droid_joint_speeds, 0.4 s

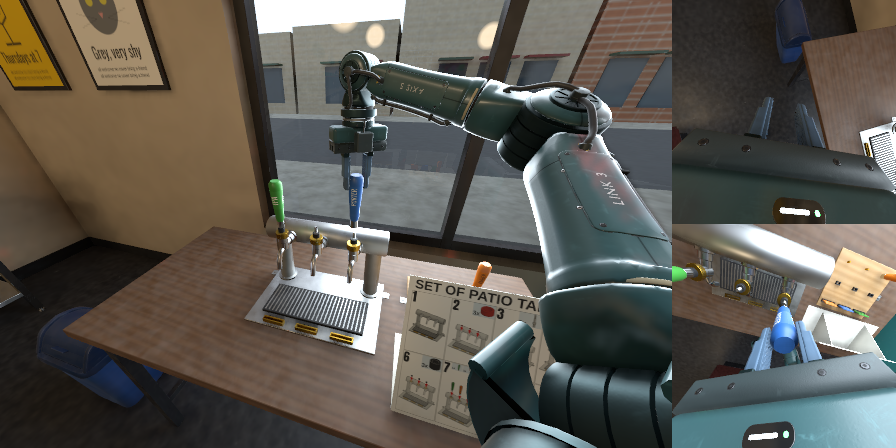R joints 126 45 -110 73 -68 104 41, 510 -323 427, -1 0 -100, -26 -97 0, 33. L joints 115 73 -95 108 -104 87 53, 499 402 386, 51 19 -84, 33 -94 -1, 32. Torso joints 413. Base. Head -29 30. Camera 108 -44 605, 75 -42 -51, -49 -87 0

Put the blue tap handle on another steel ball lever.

[-0.02, 0.01, 0.00, 0.03, -0.01, -0.03, 0.02, 0.79, 0.00, 0.00, 0.00, 0.00, 0.00, 0.00, 0.00, 0.71, 0.000, 0.000, 0.000, 0.000, 0.00, 0.00]
